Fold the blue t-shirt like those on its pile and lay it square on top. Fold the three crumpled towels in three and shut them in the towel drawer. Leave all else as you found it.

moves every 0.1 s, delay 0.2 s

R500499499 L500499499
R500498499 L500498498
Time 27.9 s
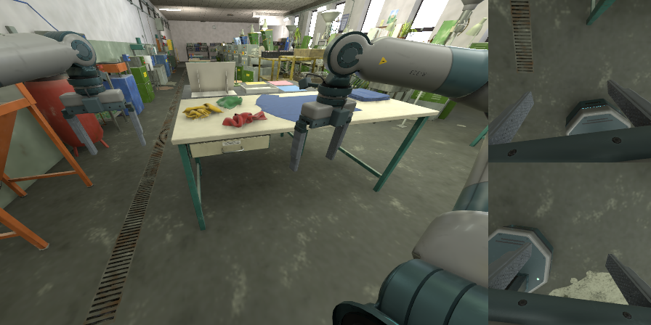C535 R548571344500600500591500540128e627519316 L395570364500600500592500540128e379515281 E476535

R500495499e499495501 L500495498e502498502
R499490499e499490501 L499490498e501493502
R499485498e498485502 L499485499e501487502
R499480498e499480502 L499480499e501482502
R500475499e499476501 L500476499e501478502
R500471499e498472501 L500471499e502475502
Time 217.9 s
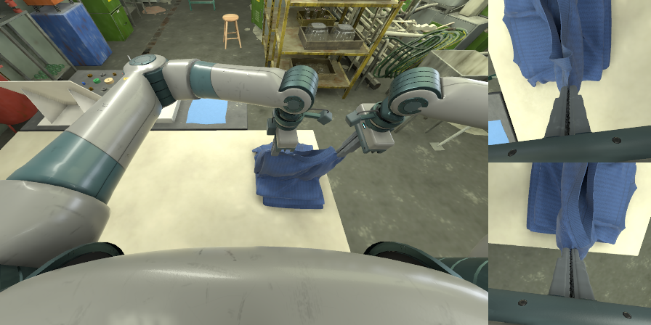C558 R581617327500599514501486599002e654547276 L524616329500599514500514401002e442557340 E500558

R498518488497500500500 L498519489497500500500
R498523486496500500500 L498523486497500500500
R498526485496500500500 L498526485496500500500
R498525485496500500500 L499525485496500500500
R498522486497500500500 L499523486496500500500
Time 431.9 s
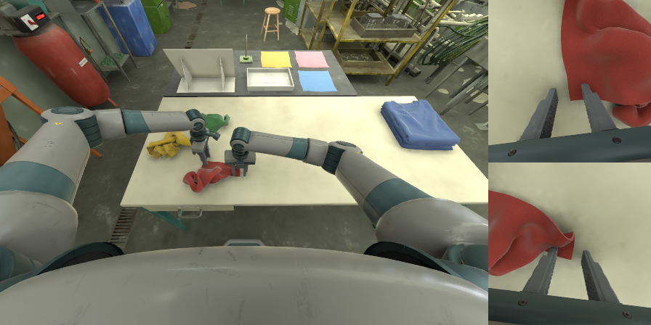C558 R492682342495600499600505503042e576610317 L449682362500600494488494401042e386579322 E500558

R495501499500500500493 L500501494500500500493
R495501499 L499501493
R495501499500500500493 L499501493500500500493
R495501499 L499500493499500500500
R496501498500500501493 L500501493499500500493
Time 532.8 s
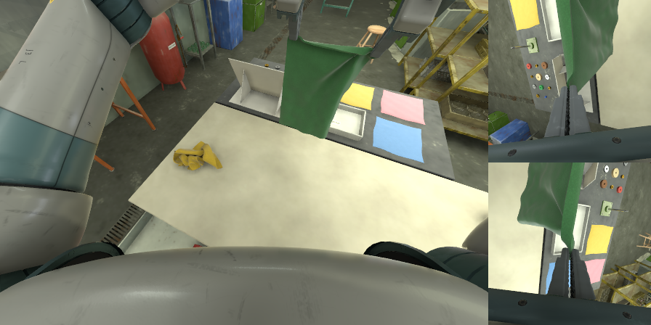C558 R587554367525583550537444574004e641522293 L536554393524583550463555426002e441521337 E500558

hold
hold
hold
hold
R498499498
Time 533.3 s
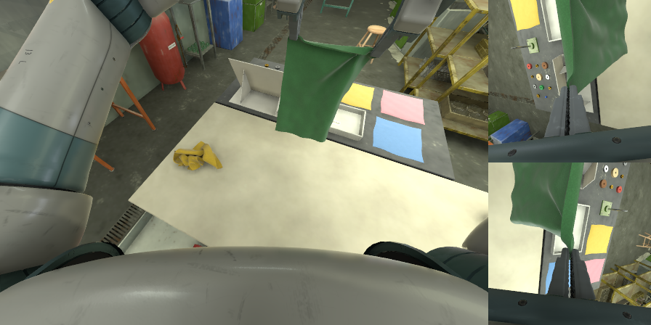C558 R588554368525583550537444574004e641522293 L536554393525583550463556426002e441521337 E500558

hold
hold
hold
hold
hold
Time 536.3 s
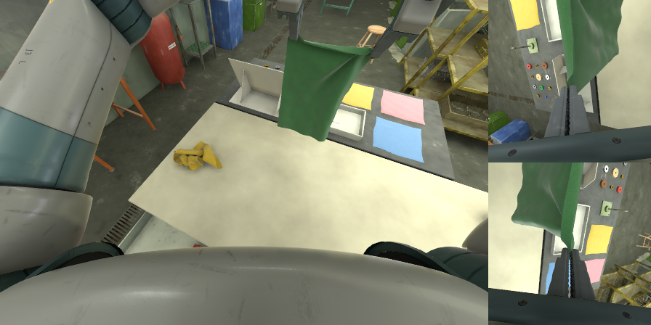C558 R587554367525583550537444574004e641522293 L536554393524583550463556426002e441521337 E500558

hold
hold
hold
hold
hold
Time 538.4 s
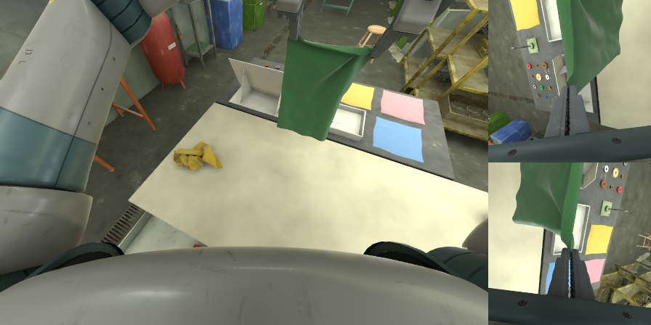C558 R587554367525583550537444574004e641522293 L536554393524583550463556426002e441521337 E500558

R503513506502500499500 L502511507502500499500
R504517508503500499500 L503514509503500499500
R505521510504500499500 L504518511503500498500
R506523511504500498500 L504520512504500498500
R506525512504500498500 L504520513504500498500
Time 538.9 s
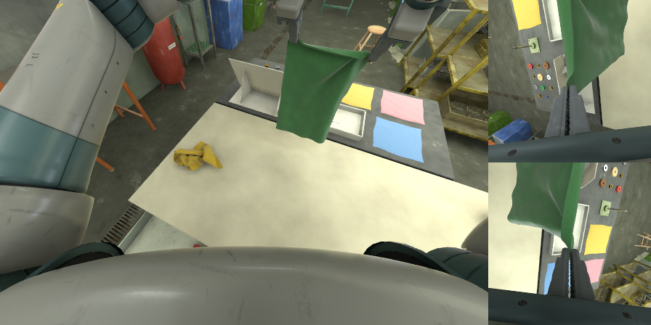C558 R589558370526582551536443574004e641524293 L537557395525582551463557427002e441524338 E500558

R506525512504500498500 L504521513505500498500
R506525512504500498500 L505520513505500498500
R506525512504500498500 L505521513504500498500
R506525512504500498500 L505521513504500498500e504515502
R507525512504500498500e502513500 L504521513504500498500
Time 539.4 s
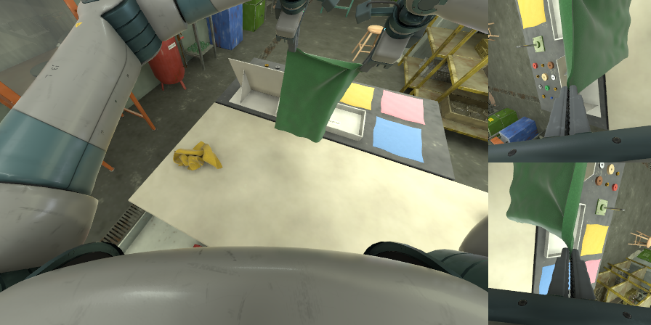C558 R592569375528579555535438570004e643530293 L540566401528578556465562430002e441531339 E500558

R507525512505500498500e502511499 L504521514504500498500
R507524512e502513500 L504520513504500498500
R506523511504500498500e501513501 L504518512504500498500
R505520510e501514502 L503517511504500499500
R504517508503500499500e500512502 L502514509503499499500
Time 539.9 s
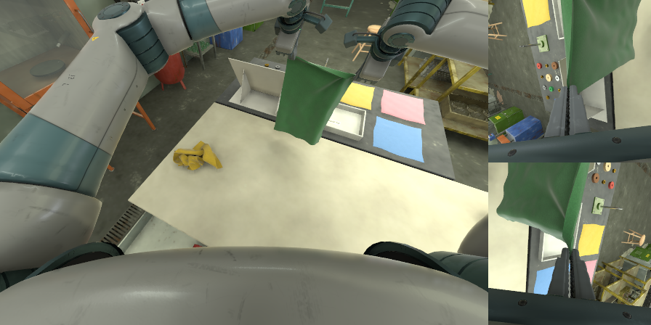C558 R595579381530575559533434567004e644535292 L543575407530575559466566433002e442537340 E500558

R503511506503500499500e500507501 L501510507503499499500
R502507502e499504501
Re499502501
hold
hold
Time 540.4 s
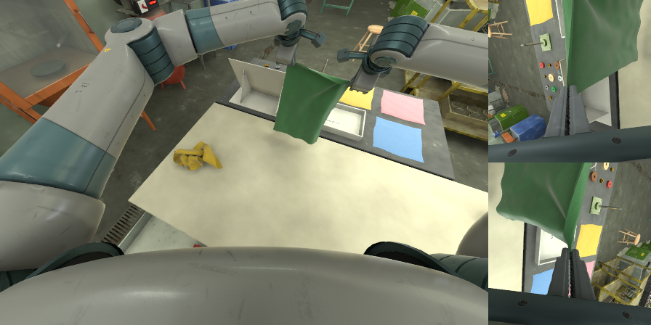C558 R597587385531572562532431565004e644539292 L544582411531572562468569435002e443541340 E500558

hold
R499498499
hold
hold
hold
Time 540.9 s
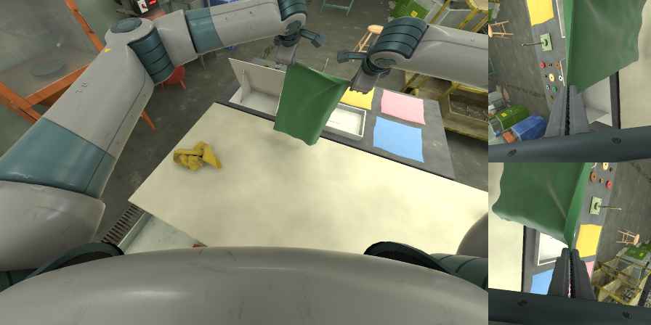C558 R597587385531572562532430564004e644539292 L544581411531572562468570436002e444541340 E500558

hold
hold
hold
hold
hold
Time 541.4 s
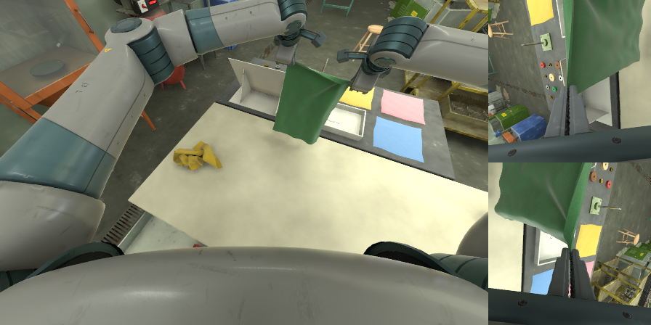C558 R597587385531572562532431564004e644539292 L544581411531572562468570436002e444541340 E500558

hold
hold
hold
hold
hold
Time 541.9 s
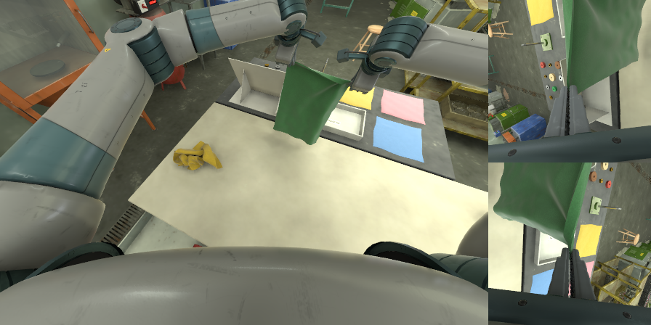C558 R597587385531572562532431564004e644539292 L544581411531572562468570436002e443541340 E500558

hold
hold
hold
hold
hold
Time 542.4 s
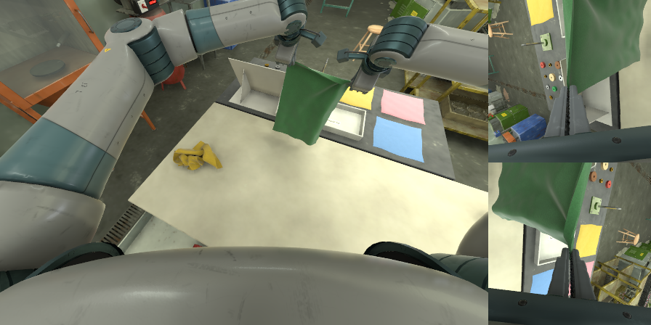C558 R597587385531572562532431564004e644539292 L544581411531572562468570436002e443541340 E500558

hold
hold
R497505496499500500500 L496505497500500500500
R495513494 L494511495499500501500
R491521490498500501500 L490519491498500501500
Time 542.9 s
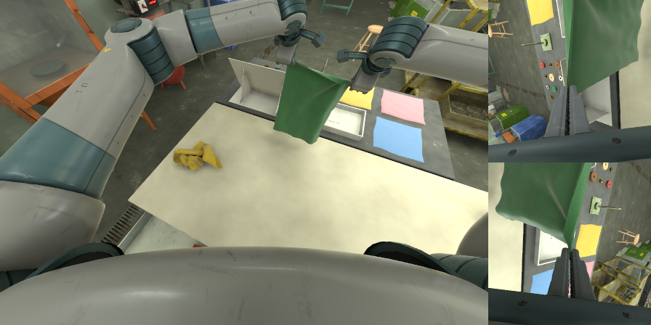C558 R597587385531572562532431564004e644539292 L544581411531572562468570436002e443541340 E500558

R488526487497500502500 L487524487496500502500
R484528480495500503500 L483527479495500503500
R481529473493500503500 L480528472493500504500
R480528468492500503500 L477528466493500504500
R479527466492500503500 L477528463492500504500
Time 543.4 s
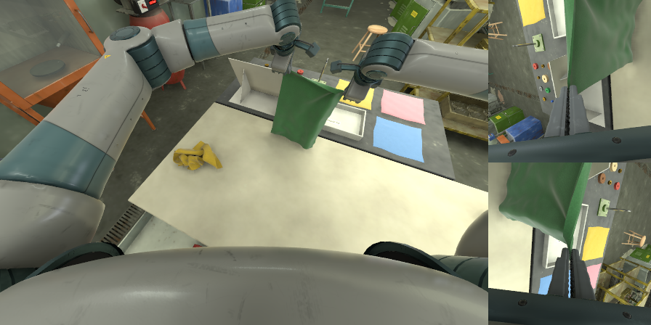C558 R593596381529575560533434567004e644542293 L541589407530575559467566433002e440545340 E500558

R480527465491500504500 L477529463491499504500
R480528466491500504500 L478530463491499505500
R481529466491500505500 L479531464490500505500e488509499
R482529466490500505500 L479532463490500505500
R482529467490500505500 L480531463490500505500
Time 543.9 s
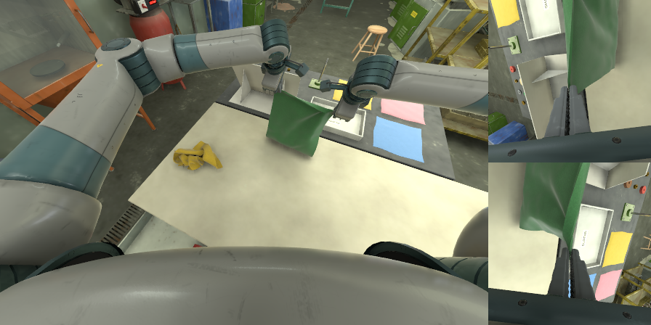C558 R585608368525582551536443574004e644547295 L532601394526582551464557426002e432550340 E500558

R482529467490500504500 L480531463490500505500
R482529467491500504500 L481531464490500505500
R483528466491500504500 L481532463490500505500
R483528466492500504500 L481531464492500505500
R483528467493500503500e496510505 L481531464493500504500
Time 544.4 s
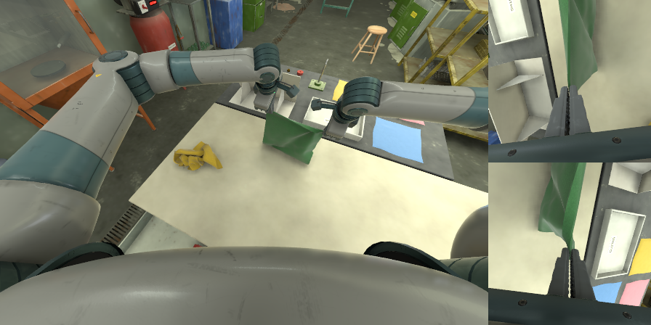C558 R578622355519590539540456581004e643552296 L524615379520590539460544420002e427556340 E500558

R483528467494500503500e495512505 L482530465494500503500
R483528468494500503500 L482530465494500503500
R484528467494500503500 L482531465494500503500e492515497
R484528467494500503500 L482530465494500503500
R485528467494500503500 L483531465494500503500
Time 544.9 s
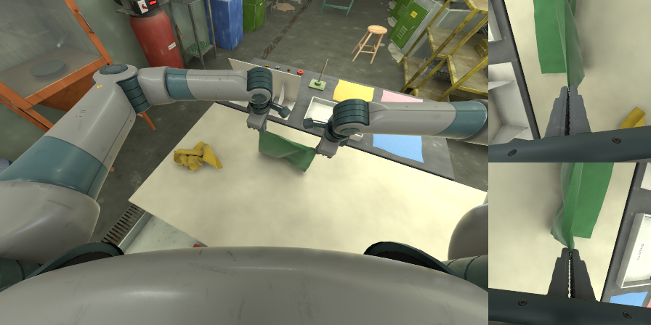C558 R571633341515594531542466584004e641557297 L517628365515594530458534416002e422563339 E500558

R484528467494500502500 L483531466494500503500
R484527468494500502500 L483530466495500503500
R484528468495500502500 L483530466495500503500
R484528468496500502500 L483530466496500502500
R484528467497500502500 L483531466496500502500
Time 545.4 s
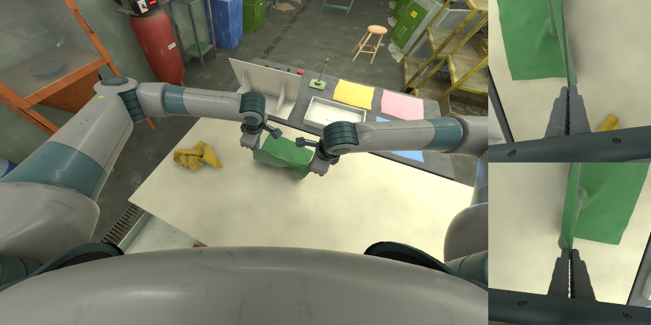C558 R565645328511597523543475587004e639565299 L510641351511597523457525414002e418569337 E500558

R485527468497500502500e490521503 L483531467
R485527469 L483531467498500501500
R484527469498500501500 L483530467498500501500
R484527468 L483531467
R484527468498500501500 L484530467498500501500
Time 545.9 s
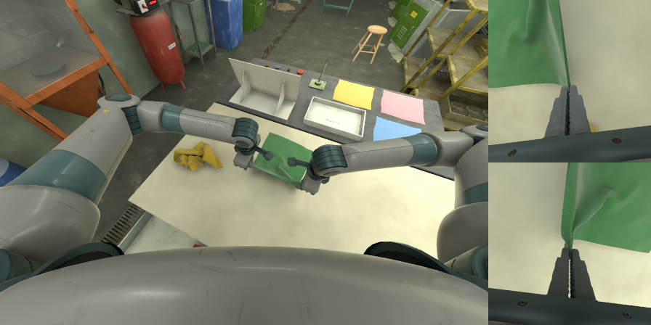C558 R558658315509598518543480588004e635575300 L503655337509598518456520412002e413579334 E500558

R485527468 L484530467
R485527468500500500500 L484530467500500500500
R486526469502500499500 L484530468502500499500
R486523472503500498500 L485527471503500499500
R487520475504500498500 L486524474504500498500
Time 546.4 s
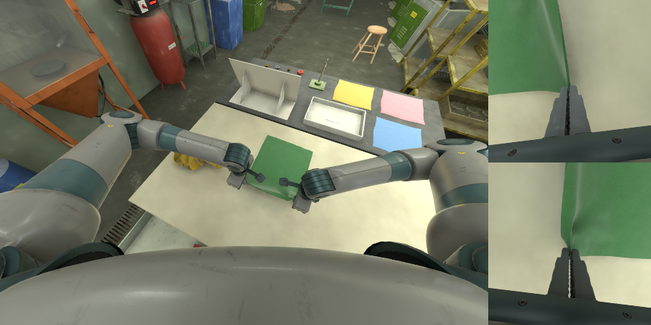C558 R552670303508598517544482588004e629588300 L497668324508598517456519412002e409589329 E500558

R489516480 L489519479
R492512484503500499500e486518500 L491515483503500499500
R496507490 L495508490
R498503494 L497504494
hold
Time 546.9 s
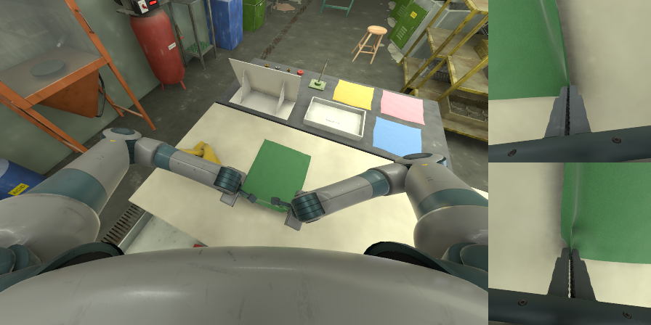C558 R547678293510597521543476587004e622602299 L492678314511597521457524413002e404599322 E500558

hold
hold
R501494500498500500500 L499493500498500501500
R501489502496500501500 L500487502496500502500
R502482505494500503500 L502479506494499503500
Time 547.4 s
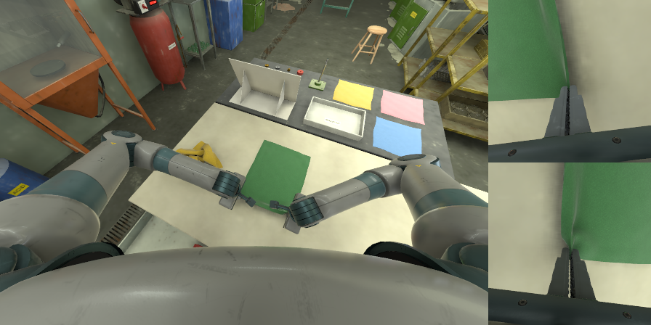C558 R547679292510597522543476587004e620603300 L491679312511597522456525413002e404600322 E500558

R504479508492500504500 L504475509493499504500
R506478512491500504500 L507471515492500504500e513470519
R508478515491500504500 L510470520491500505500
R509480518491500504500 L512473526491500505500
R509483519491500504500 L514477528491500505500
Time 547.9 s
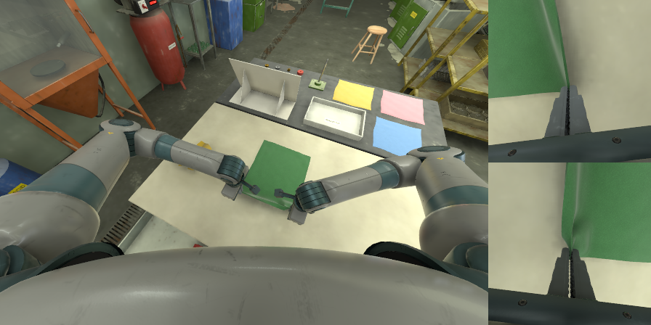C558 R548672295506599513544486589004e626594301 L493670316507599513456515411002e406593326 E500558

R510486522492500504500 L515481530491500504500
R511488524492500504500 L516484532492500503500
R512490525492500504500 L516488533492500503500
R512492526492500504500 L516491535493500503500
R512496527492500504500 L516496535493500504500
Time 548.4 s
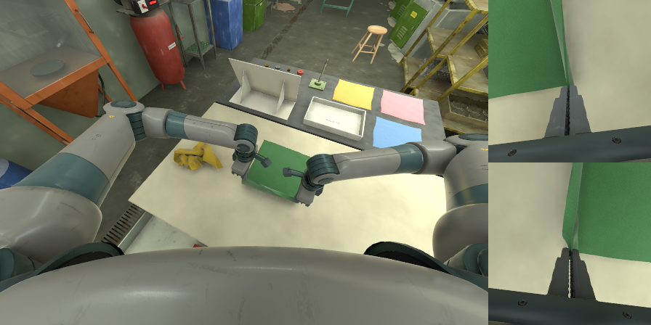C558 R553666305501600500544500590004e634581299 L499661329500600500455500411002e415582333 E500558

R512500527492500504500 L516501534492500504500
R512504526492501505500e504488499 L515507534492500504500
R511508526492501505500 L514512533492500504500
R511511525492500505500 L513516532492500504500
R510513523491500504500 L513519530492500504500
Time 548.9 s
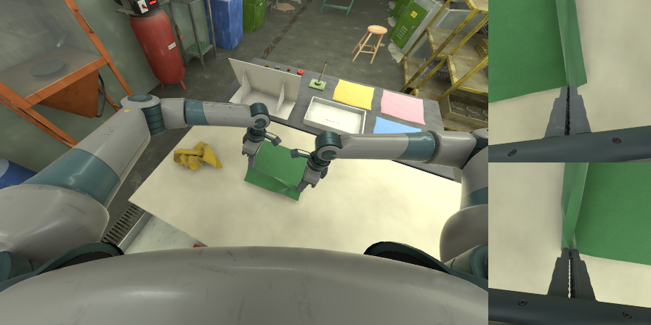C558 R558666316494599488544513589004e638574297 L506662344494599488456486411002e427579336 E500558

R509516522492500504500 L512523527493500504500
R509518519492500504500 L511526525493500504500
R508519517494500503500 L509527522495500503500
R507518514496500502500 L508525519497500502500
R505515511498500501500 L505521514499500502500
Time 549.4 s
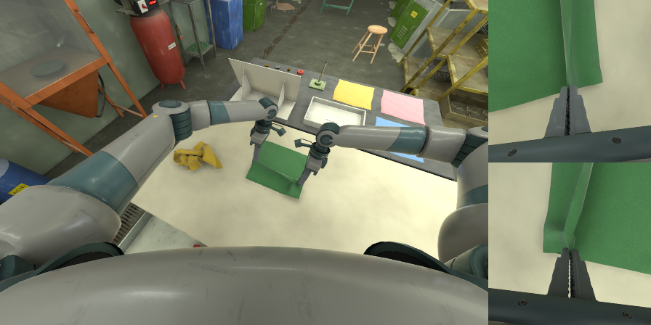C558 R563673326488596476543527586004e637574298 L512671356488596475457472414002e445583334 E500558

R504512508 L503516510
R502507504499500500500 L501509505
hold
R500500500
L499500499500500500500
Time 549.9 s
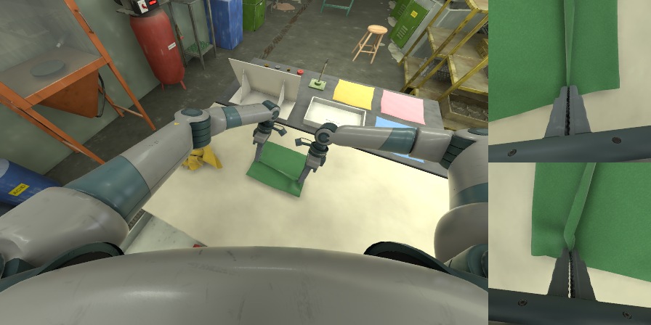C558 R565678330486595473542531585004e634577300 L515679362486595473458469415002e459587330 E500558

L499500499
hold
hold
R501498501500500499510 L500499502501500500510
R502498504501500499530 L501498504501500499525
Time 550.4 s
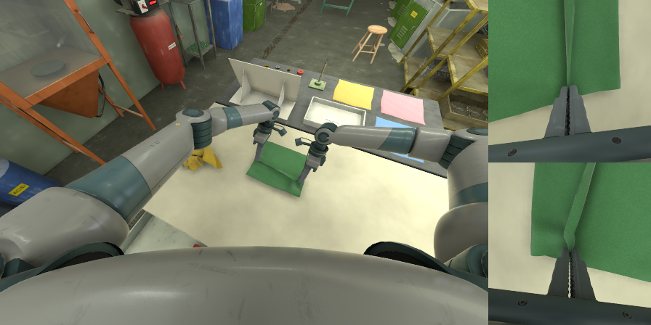C558 R565678330486595473542531585004e634578300 L515679362486595472458469415002e460588330 E500558

R504496509503500498500 L503497507503500498500
R505494512505500498509 L504495508505500497508
R505490512507500497500 L503491508508500497500
R504487510509500496503 L501487505509500496505e478490508
R503484507510500495500 L500484502510500495500e472488510
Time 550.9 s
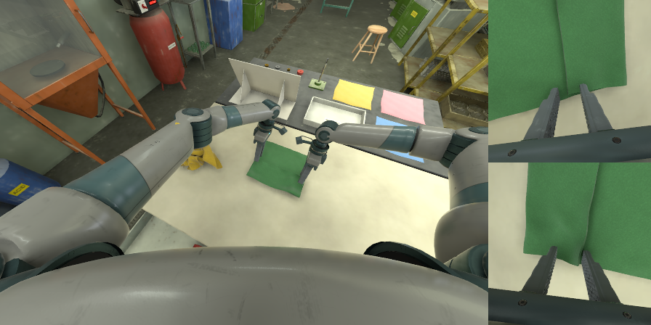C558 R567677333488596476543527586043e634577300 L516678364488596476457473414035e460587330 E500558

R502482505510500495500 L499482499509500495500
R500482501508500496500 L498482497507500496500
R498484498506500497500 L497483495506500497503
R496485495505500497500 L496484492505500497500
R495486492505500498500 L495485489504500497500
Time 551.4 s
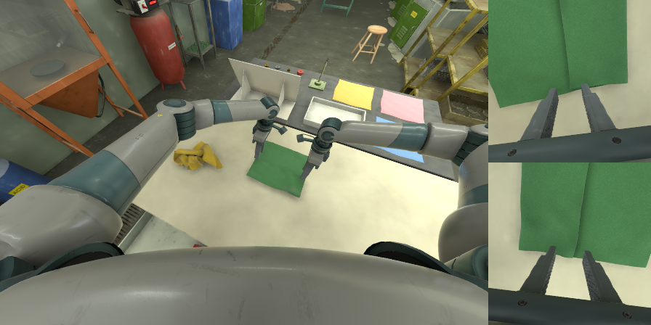C558 R568671336494599489544513589046e637573299 L516672366494599489456487411043e449583334 E500558

R494487489504500498500 L494487487504500498500
R494489488504500498500e502494500 L494489487503500498500
R494491489503500498500 L495491488503500498500
R495494490 L495494489502500499503
R494497490502500499500 L494496488502500499500
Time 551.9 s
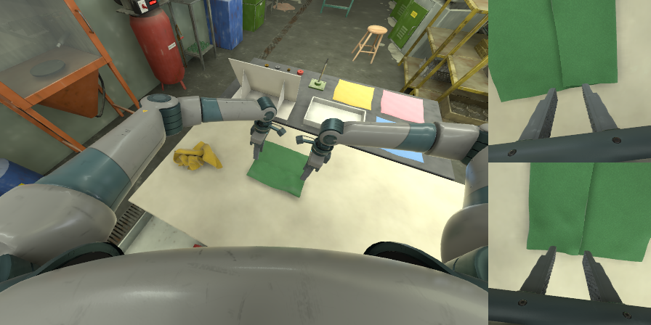C558 R566666333497600495544505590046e638570298 L515667361497600495456495410043e439580336 E500558

R492500487503500499500 L493499485503500499500
R490502482505500498500 L490501480504500498500
R488502477506500497503 L489502474505500497500
R486503473506500496500 L486503470506500496500
R484504470507500496500 L486503467507500496503e473504496
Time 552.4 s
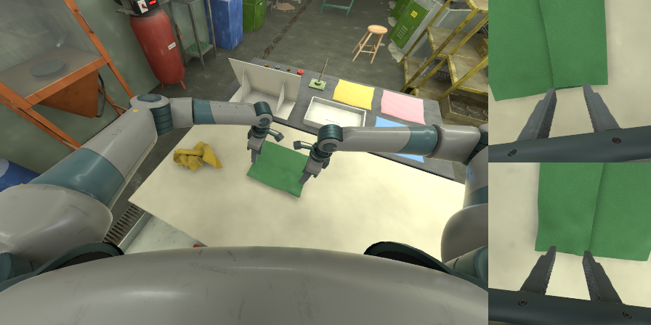C558 R564665328500600500544500590046e638570297 L512666355499600500456500410046e432579336 E500558

R484505471507500497500 L485504467507500497500
R486504474506500497500 L487503470506500497500
R488503479505500498500 L490502475504500497500
R491502483504500498500 L492502481503500498500
R494501489 L494501488502500499500
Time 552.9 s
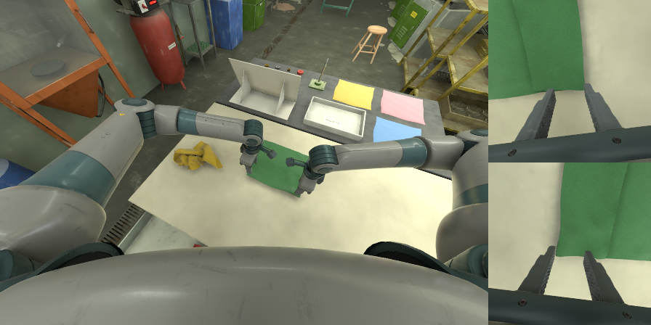C558 R558667317505599510544489589049e636577299 L507667343505599510456511411049e421581334 E500558

hold
hold
hold
hold
hold
R500504499 L499504499
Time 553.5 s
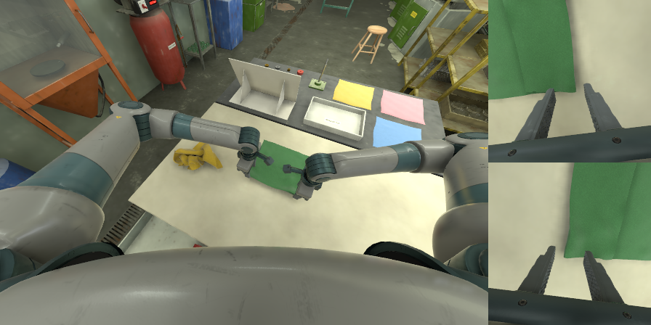C558 R556668313506599512544486589049e634580300 L505668339506599512456514411049e418583333 E500558

R502510499 L499510498
R503518499 L499519498
R503523499 L499524498
R502527498e497510498 L499527498
R501527498e495511499 L499527499
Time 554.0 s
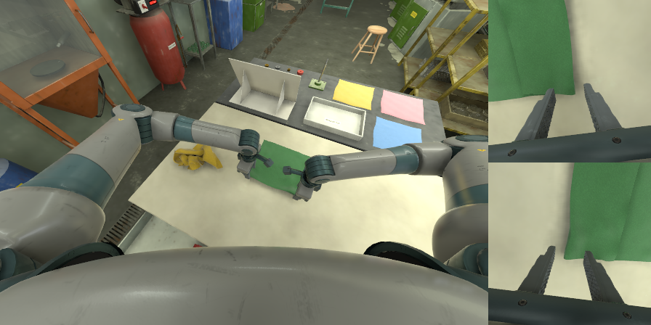C558 R557672314506599512544486589049e634581299 L505672339506599512456514411049e418585333 E500558

R500523499 L499523499
R499517499 L499517499
R500510501501500500500 L500509500501500500500
R501504502502500499495 L501504502502500499495
R502502504 L502502504
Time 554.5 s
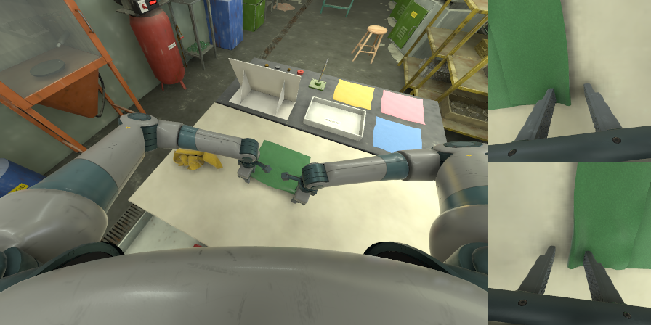C558 R558682313506599512544486589049e632586298 L505682339506599512456514411049e419591330 E500558

R503502506503500498490 L503502506503500498487
R503502507 L503501507
R503501507503500499492 L502501506503500499492
R503501508503500499500 L502501507503500499500
R503500506503500499492 L502500505503500499492
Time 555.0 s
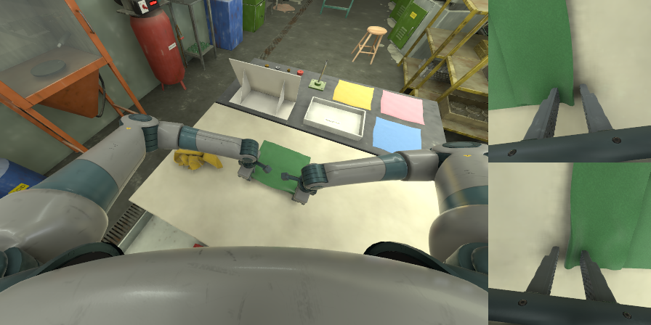C558 R559682316508599515544484588028e633587299 L506682341507599515456517412028e420592331 E500558

R503500506503500498500 L502500505
R502500505502500499497 L502499504502500499500
R501500503502500499500 L501499503
hold
hold
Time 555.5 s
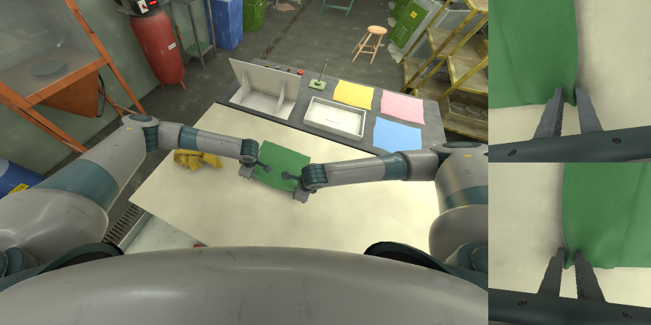C558 R559682318509598518543480588019e632587298 L507682343509598518456520412021e420592330 E500558

R500500499500500500491 L499500500500500500490
R500500499500500500491 L499500500500500500490
R500500499500500500495 L499500499500500500496
hold
hold
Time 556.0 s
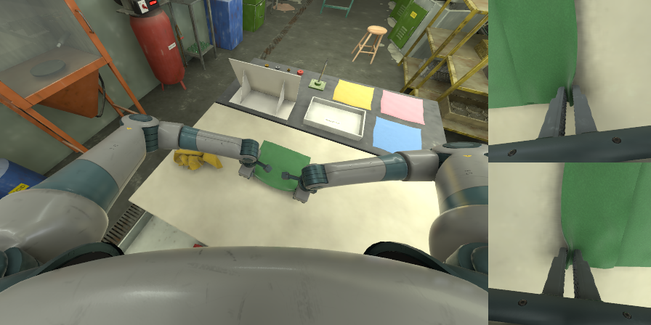C558 R560682318509598519543479588010e633587298 L507682344509598518456521413012e420592330 E500558

L499501500
R500502500499500500495 L499501500500500500495
R500501500499500500495 L499501500500500500495
hold
hold
hold
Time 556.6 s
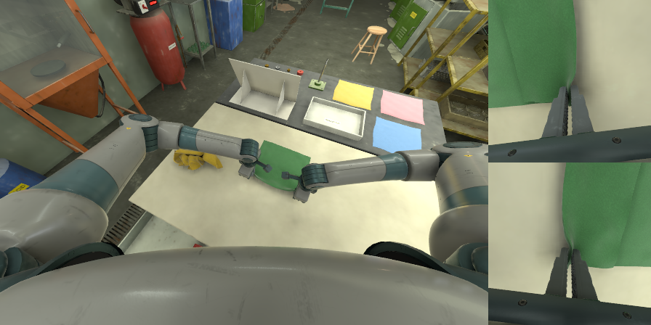C558 R560682318509598519543479588007e633586298 L507682344509598519456521413007e420592331 E500558

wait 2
R500496499499500500500 L499495499499500501500
R500488499498500501500 L499488500497500501500
R500478499496500502500 L499478500496500502500
R499470498495500503500 L499470499494499503500
R499462498494500502500 L499461498495499503490
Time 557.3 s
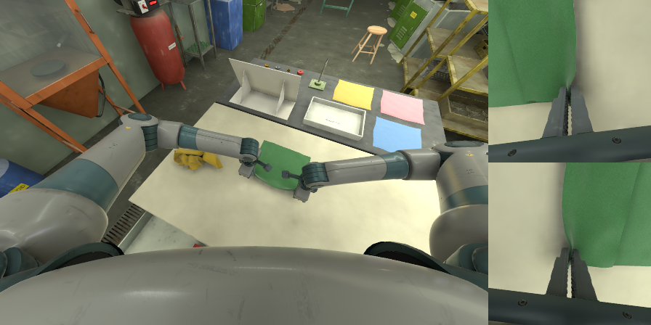C558 R560680318509598518543480588006e633585298 L507680344509598518456520412006e420591331 E500558

R498456498495499502500e507471505 L498456497495499503500e503470511
R497454499495498502500e505469506 L497453497495499502500
R496453500495498502500 L496453497495499502500
R495454500495499502500 L494454497495499502500
R495454500495499501500 L493454497495498502500
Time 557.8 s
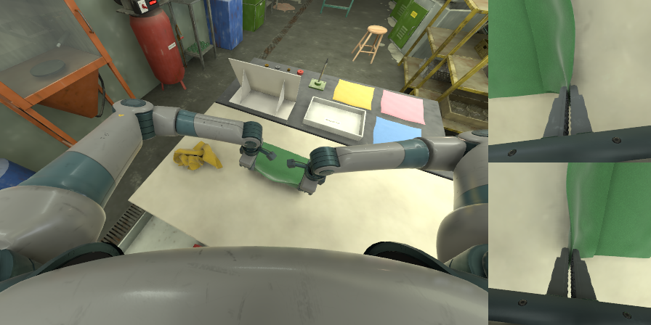C558 R559665318505599511543488589005e636575298 L507665343505599511457512411005e420580334 E500558

R494455500496498501500 L492454497495498502500
R494455500496497501500 L492455496496497502500
R492455500496496501500 L490455495497496502500
R490455500497495501500 L488455494497495501500
R487455501498494501500e493472512 L484455492498494501500
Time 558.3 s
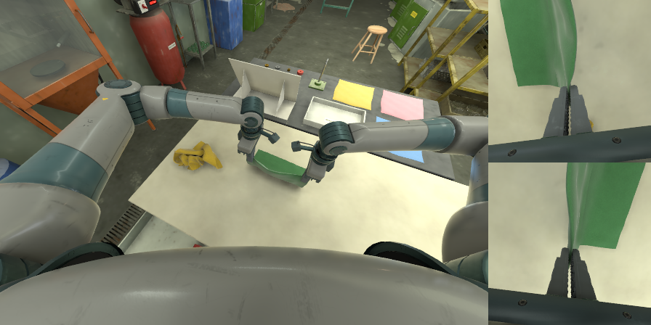C558 R558646318502600505541495591005e638564300 L504646342502600505459505409005e418569337 E500558

R485455502498493501500 L481455491498493501500
R482456502498493500500 L477457489498493501500
R480459503498493500500 L476460488498493501500e479475497
R479465503498492500500 L474465487498492501500e478477496
R477470504499491501500 L473470487498492501500e476480494
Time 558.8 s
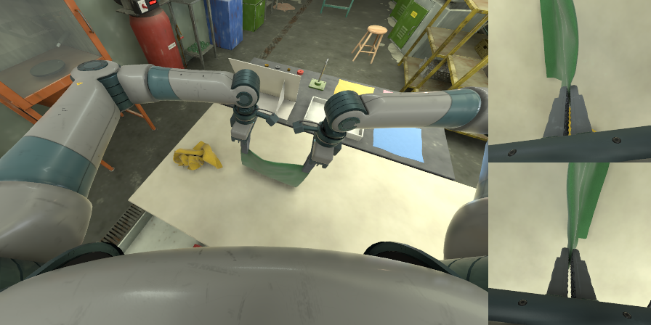C558 R553627319500600502533498594005e635552305 L498627340501600502467502406005e413558337 E500558

R475475504499490500500 L470475486499490500500
R471477505500489500500 L467477485499488500500
R467481506500488500500 L463481483499487500500
R464483507500487500500 L461483482499487500500
R464486508500488500500 L461486483500488500500
